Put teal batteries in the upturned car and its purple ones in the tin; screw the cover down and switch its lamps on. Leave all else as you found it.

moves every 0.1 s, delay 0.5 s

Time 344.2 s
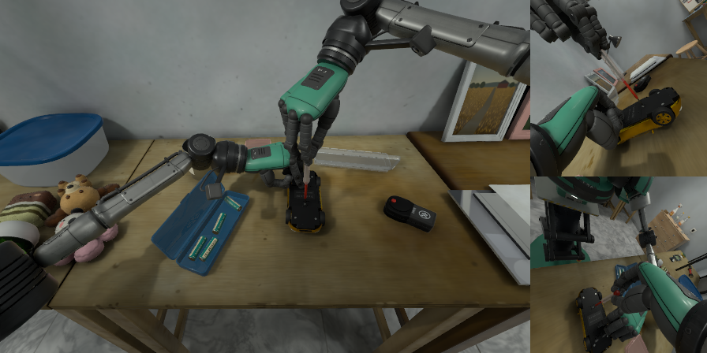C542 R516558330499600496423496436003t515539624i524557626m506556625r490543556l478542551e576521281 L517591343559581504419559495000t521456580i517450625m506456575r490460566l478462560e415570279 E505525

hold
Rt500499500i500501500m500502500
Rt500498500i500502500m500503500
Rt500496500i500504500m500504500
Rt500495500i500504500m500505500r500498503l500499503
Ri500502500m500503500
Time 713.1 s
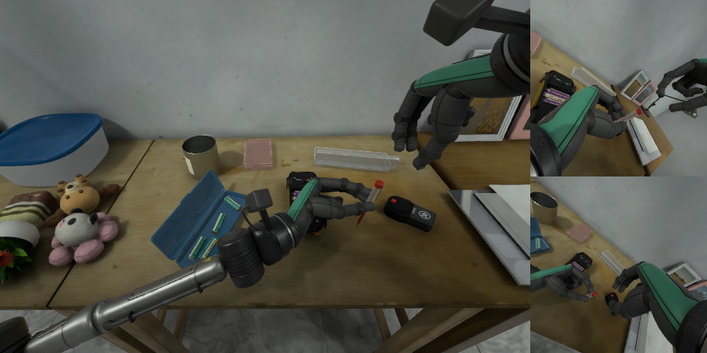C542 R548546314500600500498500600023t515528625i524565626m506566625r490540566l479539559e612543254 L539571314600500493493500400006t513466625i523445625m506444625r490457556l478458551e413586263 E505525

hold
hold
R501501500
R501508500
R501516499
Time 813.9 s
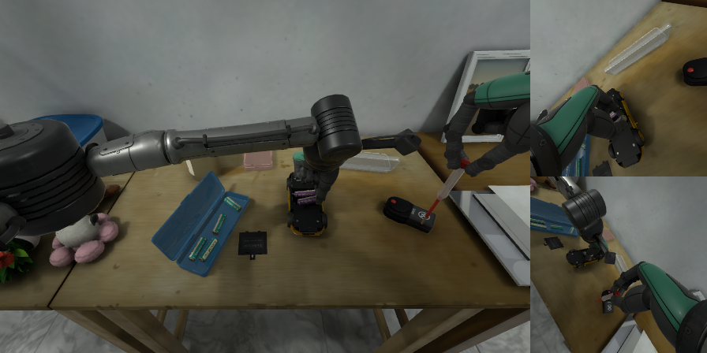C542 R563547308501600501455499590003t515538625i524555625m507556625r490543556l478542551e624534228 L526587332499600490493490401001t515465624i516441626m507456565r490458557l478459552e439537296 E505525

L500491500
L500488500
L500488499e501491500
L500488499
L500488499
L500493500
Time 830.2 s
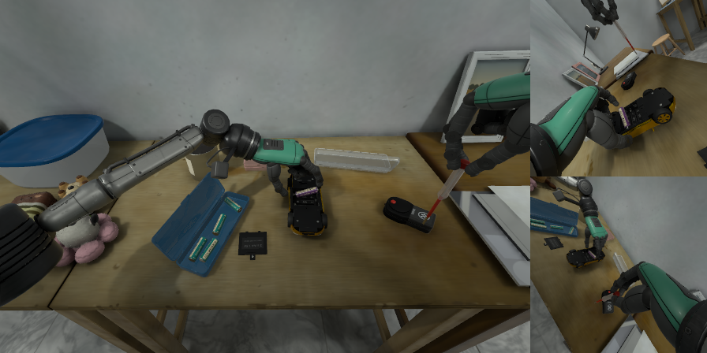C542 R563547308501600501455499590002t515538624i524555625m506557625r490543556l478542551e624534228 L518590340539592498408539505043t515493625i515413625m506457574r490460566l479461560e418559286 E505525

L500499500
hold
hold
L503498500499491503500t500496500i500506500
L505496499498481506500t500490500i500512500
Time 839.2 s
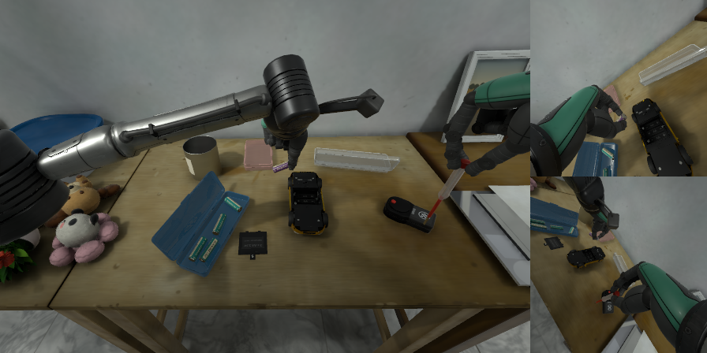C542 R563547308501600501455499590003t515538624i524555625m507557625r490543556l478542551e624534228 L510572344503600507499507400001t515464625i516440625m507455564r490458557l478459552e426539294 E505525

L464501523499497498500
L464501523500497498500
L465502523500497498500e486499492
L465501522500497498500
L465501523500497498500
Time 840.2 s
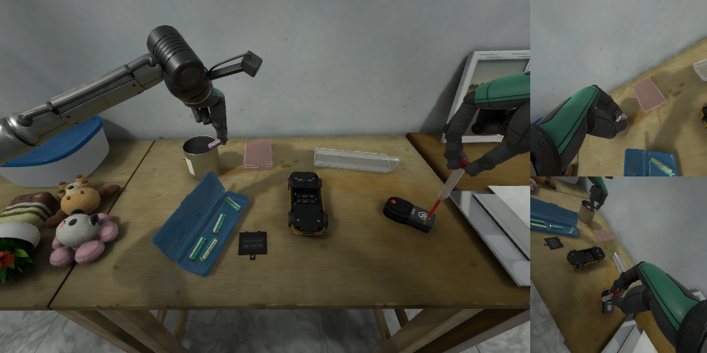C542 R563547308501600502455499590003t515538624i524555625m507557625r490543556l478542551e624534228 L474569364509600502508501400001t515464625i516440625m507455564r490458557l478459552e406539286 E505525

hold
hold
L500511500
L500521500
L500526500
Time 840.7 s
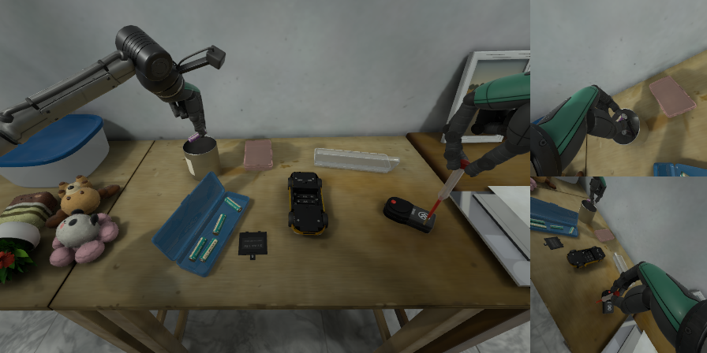C542 R563547308501600501455499590003t515538624i524555625m507557625r490543556l478542551e624534228 L461570373511599501511500401001t515464625i516440625m507455564r490458557l478459552e403539284 E505525

L500521500e498505498
L500518500
L500514500
L500508500
hold
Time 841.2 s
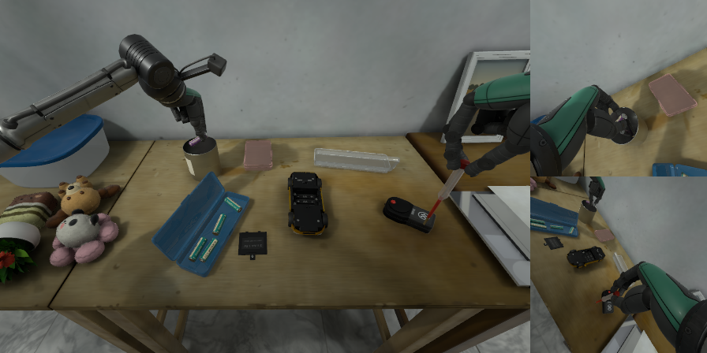C542 R563547308501600501455499590003t515538624i524555625m507557625r490543556l478542551e624534228 L461575373511599501511500401001t515464625i516440625m507455564r490458557l478459552e403541284 E505525

hold
L500500499
hold
Lt501496499i500503499
Lt500501500i500501500
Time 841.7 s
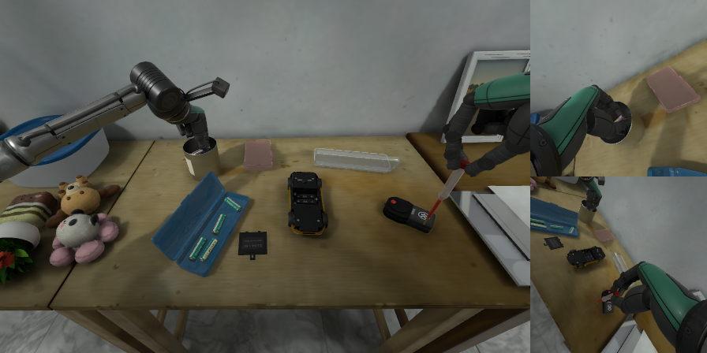C542 R563547308501600501455499590003t515538624i524555625m507557625r490543556l478542551e624534228 L461583373511599501511500401001t515464624i516440625m507455564r490458557l478459552e402544283 E505525

Li500499500
Lt500502500i500498500
Lt500502500i500497500
Lt500505500m500500502r500500502l500500502
Lm500501505r500500503l500502503
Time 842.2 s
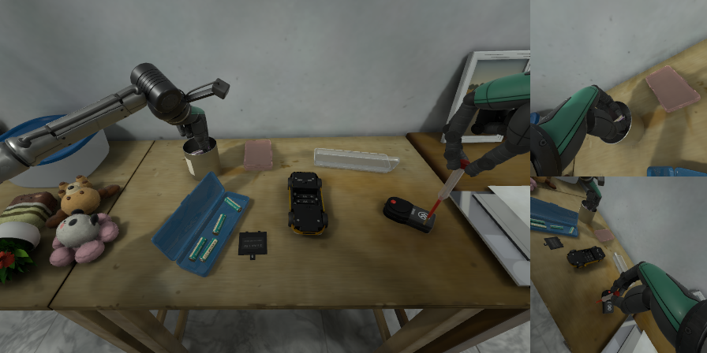C542 R563547308501600501455499590003t515538624i524555625m507557625r490543556l478542551e624534228 L461583373511599501511500401001t515464624i516440625m507455564r490458557l478459552e402544283 E505525

Lm499500504r500500504l500501502
Lm499501506r500502506l501502503
Lm500501505r500502504l501501503
Lr500501503l501501503
Lm500500502r500500502
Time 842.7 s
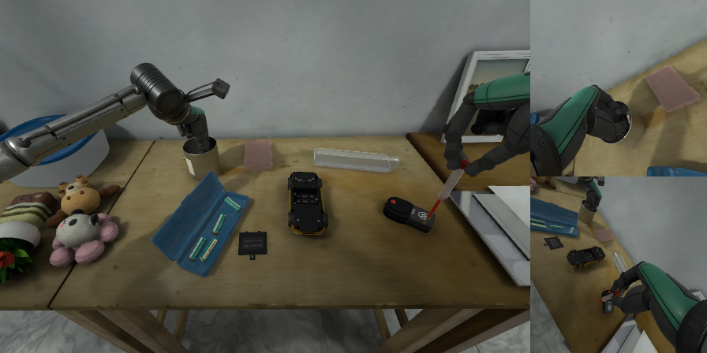C542 R563547308501600501455499590003t515538624i524555625m507557625r490543556l478542551e624534228 L461583373511599501511500401006t515467625i516437625m507455565r490458558l478459553e402544283 E505525

Ll500500502
hold
hold
L500486500
L500473500
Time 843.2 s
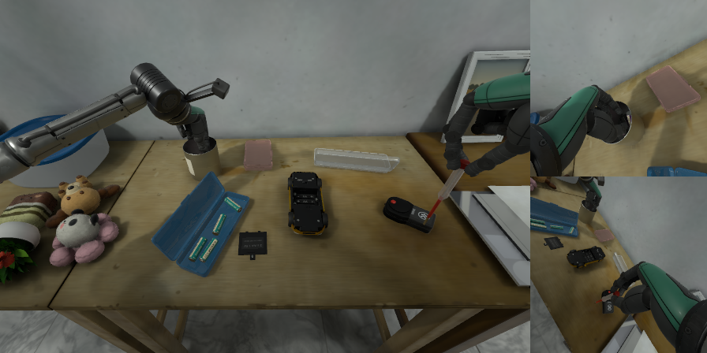C542 R563547308501600501455499590003t515538624i524555625m507557625r490543556l478542551e624534228 L461583373511599501511500401008t515470625i516436625m507457573r490460565l479461558e402544283 E505525

L501464500
L501467499
L500479499
L500491500
hold
hold
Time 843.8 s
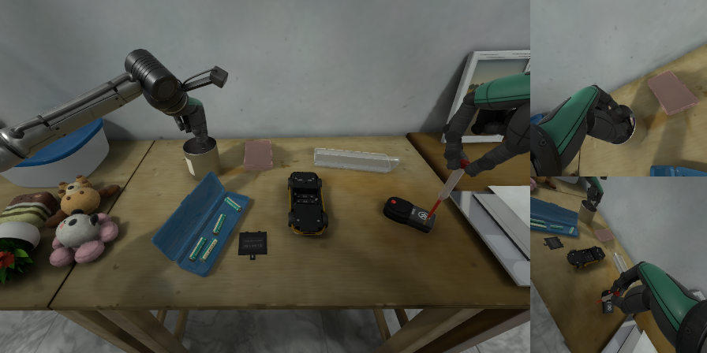C542 R563547308501600501455499590003t515538624i524555625m507557625r490543556l478542551e624534228 L461576373511599501511500401008t515470625i516436625m506457574r490460566l478461560e402542283 E505525

hold
L511499482500504508500t500507500i499494500
L521498465500508516500t500512500i499489500e500492501
L529498455500511520500t500516500i499484500e503489503
L528498455500511520500t500515500i500485500
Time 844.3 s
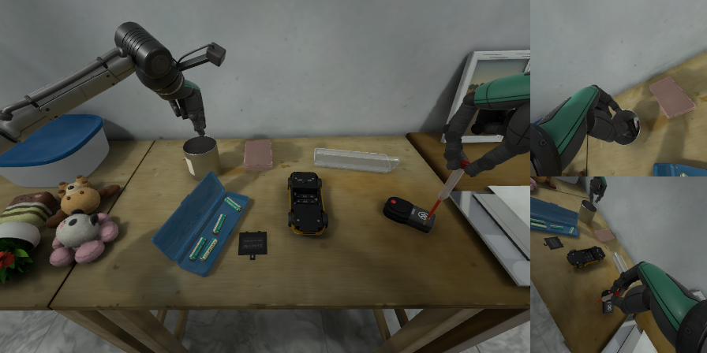C542 R563547308501600501455499590003t515538624i524555625m507557625r490543556l478542551e624534228 L461569373511599501511500401008t515470625i516436625m506457574r490460566l478461560e403539284 E505525

L527502454499512520500
L523507453499511520500
L518515452500510519500
L512523453501508517500
L506529454501507515500e503505501
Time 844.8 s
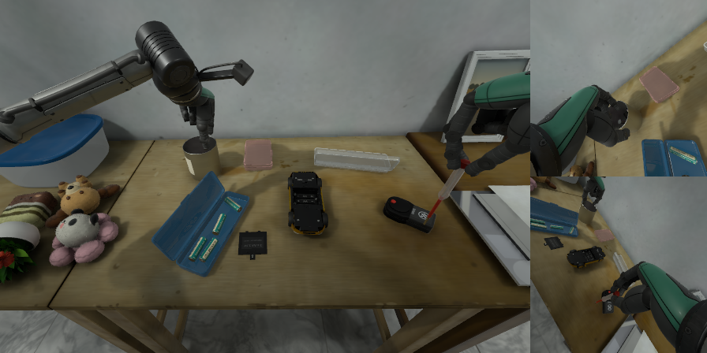C542 R563547308501600501455499590003t515538624i524555625m507557625r490543556l478542551e624534228 L469569360491600502499502400029t515484625i515422625m506457574r490460566l478461560e403537284 E505525

L503532458501506513500e503506501
L500531470501505510500
L498531483
L497528494500501502500
L496525499
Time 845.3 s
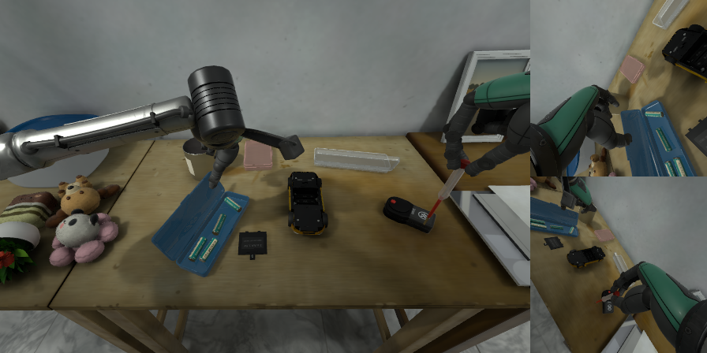C542 R563547308501600501455499590003t515538624i524555625m507557625r490543556l478542551e624534228 L476575337461592508482501402040t515491625i515415625m506457574r490460566l478461560e407536287 E505525

L497516500
hold
hold
hold
L500504501t500497500i500503500
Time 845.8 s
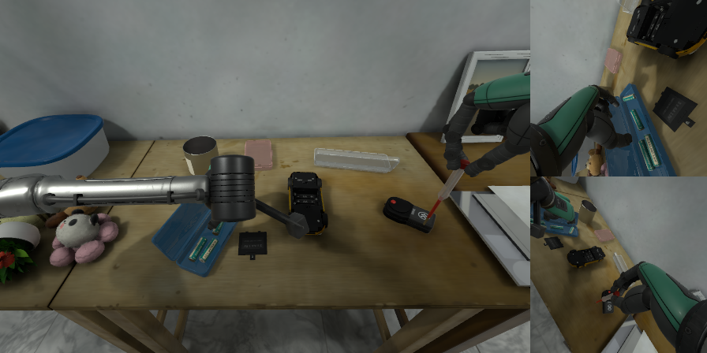C542 R563547308501600501455499590003t515538624i524555625m507557625r490543556l478542551e624534228 L475590326452587512476500403040t515491625i515415625m506457574r490460566l478461560e407541286 E505525

L499509501t501492499i501508500m500500498r500500498l501499498
L499512501t500497500i500503500m500499500r500500499l501500500
L499512501t500501500i500499500m500500501r500500501
L499510502r500500501
L500507502
L500503501e501498501
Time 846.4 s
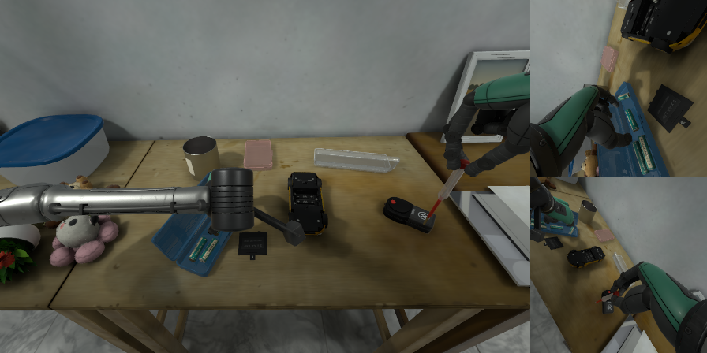C542 R563547308501600501455499590003t515538624i524555625m507557625r490543556l478542551e624534228 L475594326452587512476500403037t515489625i515417625m506457574r490460566l478461560e407543286 E505525

hold
hold
hold
hold
L500500500t500494500i500505500
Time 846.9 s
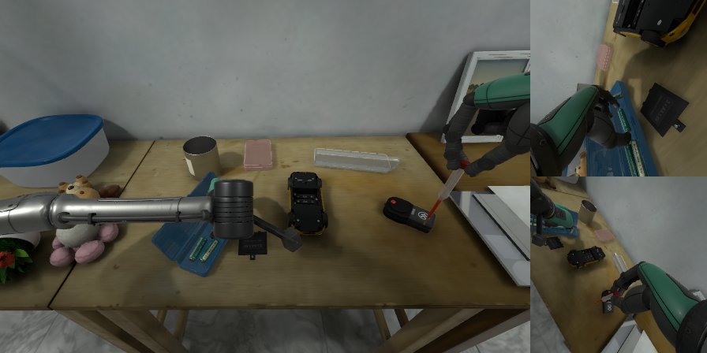C542 R563547308501600501455499590003t515538624i524555625m507557625r490543556l478542551e624534228 L474599327452587512476500403036t515489624i515418625m506457574r490460566l479461560e407545285 E505525

hold
L500501500i500505500
Lt500499500i500501500
Lt500495500i500505500m500500499r500500499l500500499
Lt501492499i501509499m500500497r500500497l500500497
Ll501500497
Lt501491499i501509499m500500497r500500497
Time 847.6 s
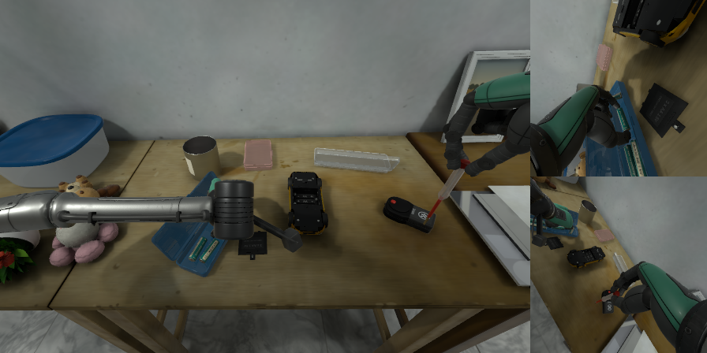C542 R563547308501600501455499590003t515538624i524555625m507557625r490543556l478542551e624534228 L474599327452587512476500403031t515485624i515421625m506457574r490460566l479461560e407545286 E505525

Lm500500497r500500497l501499497
Lm500500497
Lm500500497r500500497l500500498
Lm500500497r500499497l500500498
hold
Lm500500497r500499497l500499498
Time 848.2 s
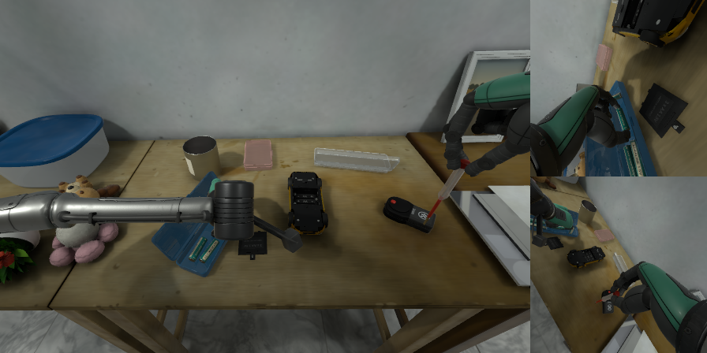C542 R563547308501600501455499590003t515538624i524555625m507557625r490543556l478542551e624534228 L474599327452587512476500403029t515484624i515423625m506457571r490460563l479461556e407545286 E505525

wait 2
L501486499m500499498r500499499l500499499
L503473499500501500500
L510467501499506498500
L517471503497513495500
L524476506495519492500
L527481508494523490500e493490497
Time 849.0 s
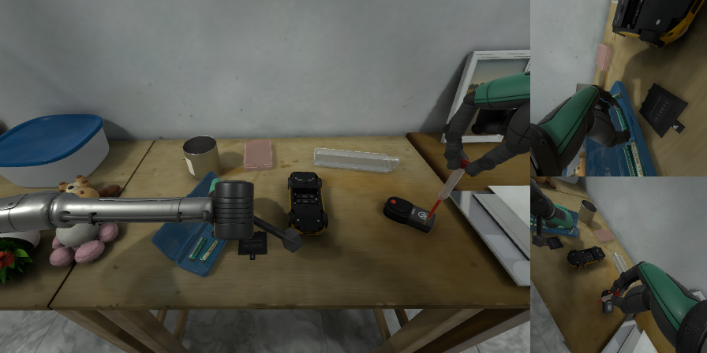C542 R563547308501600501455499590003t515538624i524555625m507557625r490543556l478542551e624534228 L474599327452587512476500403029t515484624i515423625m506457564r490459557l479459552e407545286 E505525

L528484509493525489500
L529485510493525489500
L529487510494525490500
L529490509494526490500
L530493509493526491500
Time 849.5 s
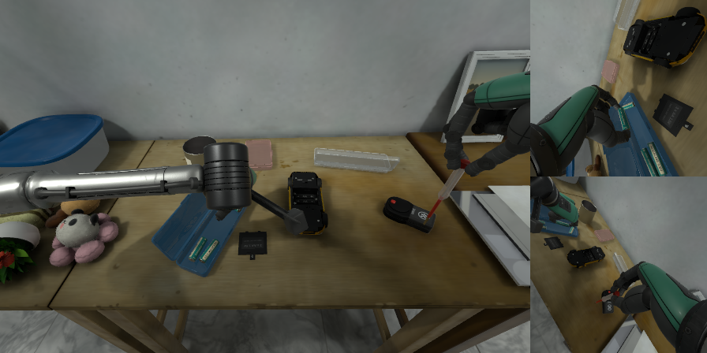C542 R563547308501600501455499590003t515538624i524555625m507557625r490543556l478542551e624534228 L481586328459590516461498408029t515483624i515423625m506456563r490458556l478459551e406540286 E505525

L530494510493526491500
L530497510494527492500
L530500510494527493500e521505510
L530502510494527494500
L530503510494526495500
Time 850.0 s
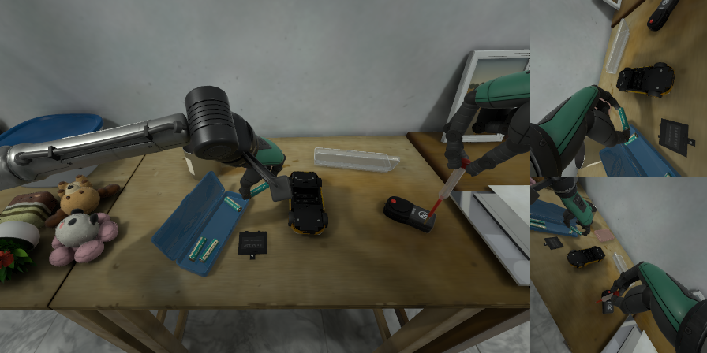C542 R563546308501600501456499590003t515538624i524555625m507557625r490543556l478542551e624534228 L496580332481597517426497433029t515484624i515424625m506456563r490458556l478459551e405538285 E505525

L529505510494526495500
L528507509494525495500
L519513506496517496500
L509518502499508498500
L501514500
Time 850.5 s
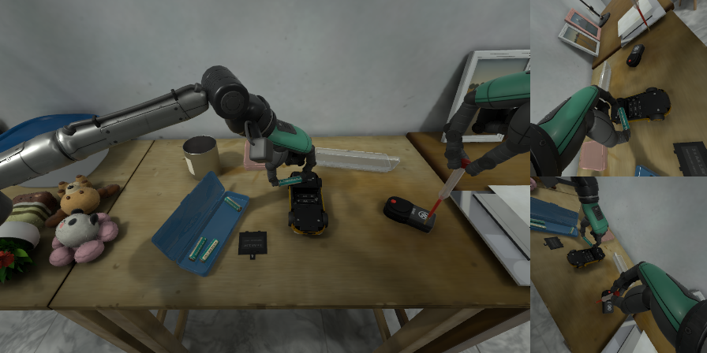C542 R563546308501600501456499590003t515538624i524555625m507557625r490543556l478542551e624534228 L512579337499600509404501473029t515484624i515424625m506456563r490458556l478459551e415541290 E505525

hold
hold
L500499500500500500500
hold
hold
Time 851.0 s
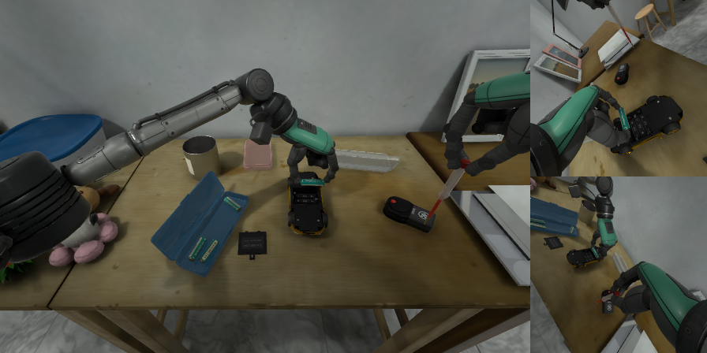C542 R563547308501600501455499590003t515538624i524555625m507557625r490543556l478542551e624534228 L523584340507600499400507507029t515484624i515424625m506456563r490458556l478459551e431546293 E505525

L499503501500499497500
L498505502499498494500
L497507502499498493500
L497506501500498494500
L499505501500499496500
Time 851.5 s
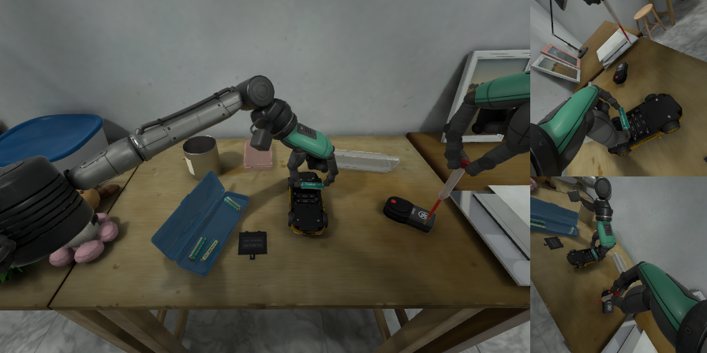C542 R563547308501600501455499590003t515538624i524555625m507557625r490543556l478542551e624534228 L523586340507600500400507507029t515484624i515424625m506456563r490458556l478459551e431547293 E505525

L500504500
hold
L500501500
hold
hold
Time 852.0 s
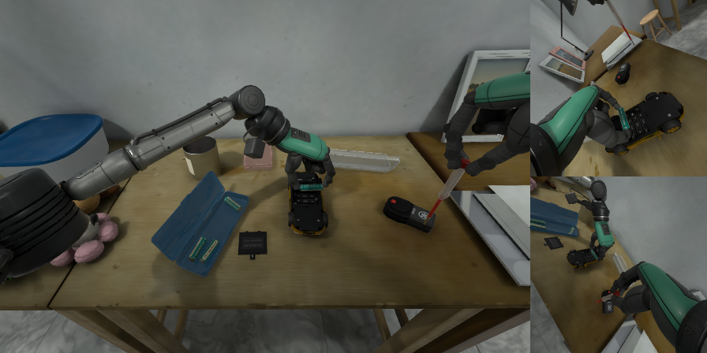C542 R563547308501600501455499590003t515538624i524555625m507557625r490543556l478542551e624534228 L523588341515599499401515504029t515484624i515424625m506456563r490458556l478459551e428551292 E505525

hold
L500500499
hold
hold
L500500500
Rt502511497i498492497m500497499
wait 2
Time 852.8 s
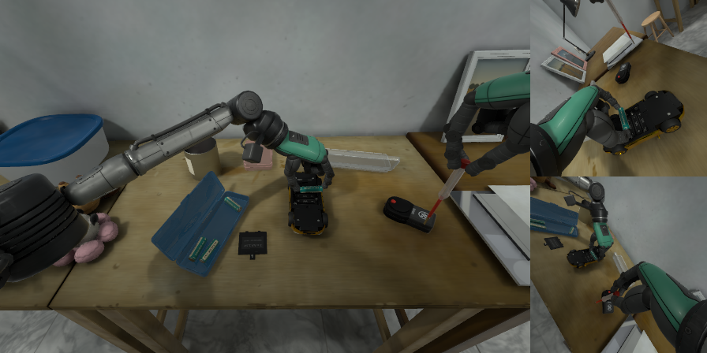C542 R563547308501600501455499590003t515538624i524555625m507557625r490543556l478542551e624534228 L523589341517599499401517504029t515484624i515424625m506456563r490458556l478459551e428552292 E505525

Lt500495500i500504500
Lt500501500i500501500
Li500499500
Lt500502500i500498500
Lt500502500i500498500
Lt500503500i500497500
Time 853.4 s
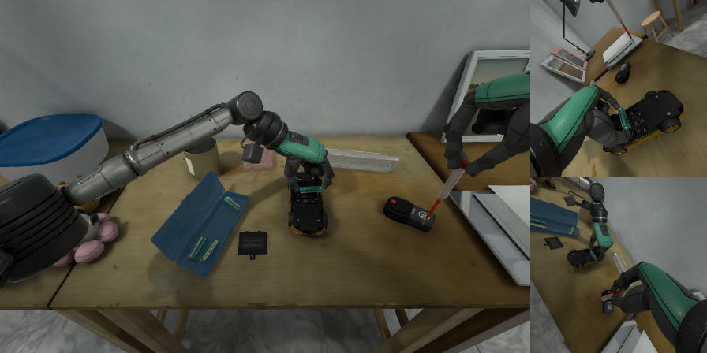C542 R563547308501600501455499590003t515538625i524555625m507557625r490543556l478542551e624534228 L523589341517599499401517504029t515484624i515424625m506456563r490458556l478459551e428552292 E505525

Lt500504500
hold
hold
Lt500503500
hold
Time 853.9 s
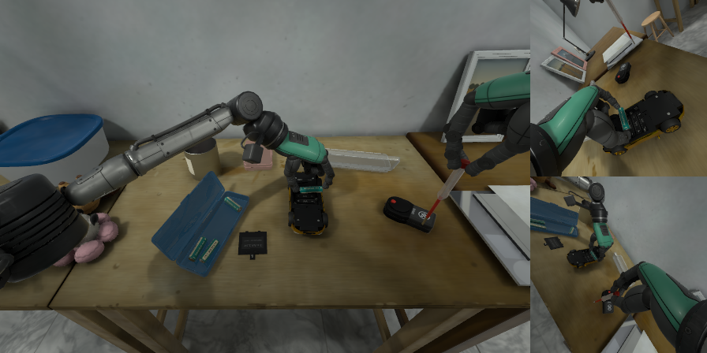C542 R563547308501600501455499590003t515538625i524555625m507557625r490543556l478542551e624534228 L523589341517599499401517504032t515486625i515421625m506456563r490458556l478459551e428552292 E505525

hold
L500498500
L500495499e498494501
L500492499
L500490500t500499500m500501505r500502503l501502502
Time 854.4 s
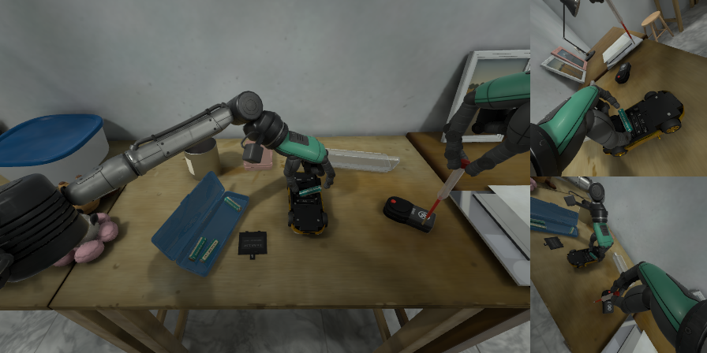C542 R563547308501600501455499590003t515538625i524555625m507557625r490543556l478542551e624534228 L523589341517599499401517504035t515488625i515419625m506456563r490458556l478459551e428552292 E505525

L500492500i500499500m500501506r500502506l500502505
L500496500m500500506r500500505l500501504
Lm500500506r500500503l500500503
Lm500500505r500500502
Lm500500504r500500502l500500502
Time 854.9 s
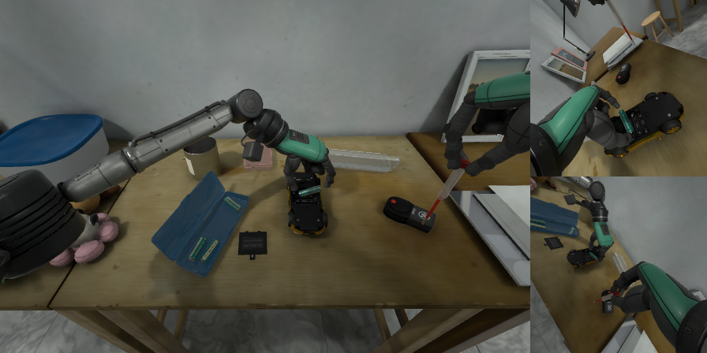C542 R563547308501600501455499590003t515538625i524555625m507557625r490543556l478542551e624534228 L523588341516599499401516504037t515490625i515419625m506456563r490458556l478459551e427551292 E505525

Lt500503500i500497500r500500502
L498500500500500499500t500508500i500491500r500500502l500500502
L496500500500500498500t500511500i500489500r500500502
L495501500500500498500l501500501
L495501500500500498500l501500501
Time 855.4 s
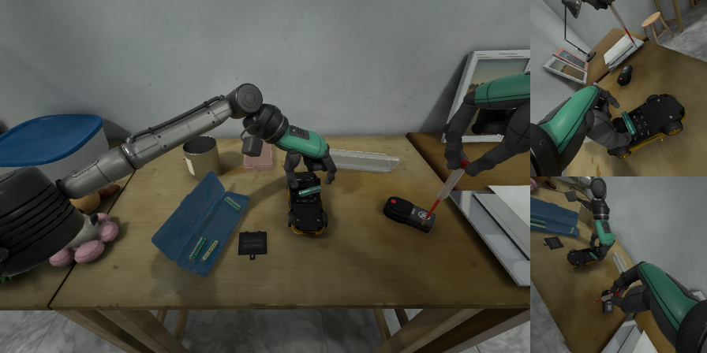C542 R563547308501600501455499590003t515538625i524555625m507557625r490543556l478542551e624534228 L523586341517599499401517504036t515489625i515418625m506457572r491460562l478460556e427550292 E505525

L496501500500500498500
L496501500500500498500
L496501499500500498500
L495502499500500498500
L496504500
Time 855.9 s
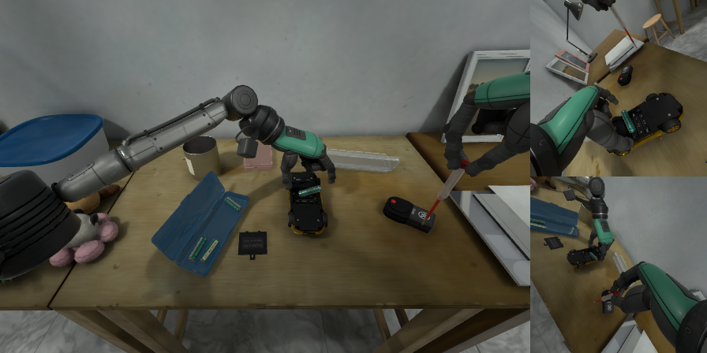C542 R563547308501600501455499590003t515538625i524555625m507557625r490543556l478542551e624534228 L522586341519598499402519504053t515500625i515407625m506457574r490459566l479461559e426551292 E505525

L498507500
L500510500
L500510500
L500506500
L500502500
